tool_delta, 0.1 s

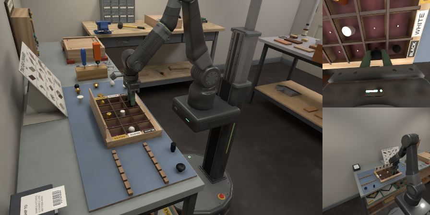R -115 597 1029, 0 100 0, -42 0 91, 31. Base. Camera 660, 3 52 85, 100 -6 0

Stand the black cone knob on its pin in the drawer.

R499500504500500500469 B500500500
